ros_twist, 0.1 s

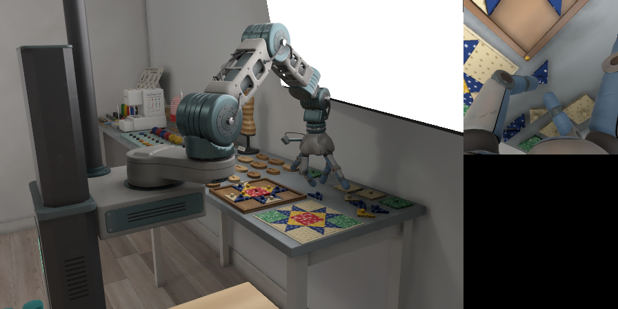R 590 8 58, 6 0 -100, 100 1 6, 17, tips 0 -18 157, 124 0 138, 0 18 157, -124 0 138. Base. Camera -244 -963 465, 46 85 -24, 87 -48 -3

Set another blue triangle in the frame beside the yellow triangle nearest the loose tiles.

twist: {linear: {x: -0.007, y: -0.008, z: -0.089}, angular: {x: 0.00, y: 0.01, z: 0.13}}
gripper: {position: 0.017}
thumb: {thumb_x: 0.000, thumb_y: 0.000, thumb_z: 0.000}
index: {index_x: 0.000, index_y: 0.000, index_z: 0.000}
middle: {middle_x: 0.000, middle_y: 0.000, middle_z: 0.000}
ring: {ring_x: 0.000, ring_y: 0.000, ring_z: 0.000}
cmd_vel: {linear: {x: 0.000, y: 0.000}, angular: {z: 0.00}}
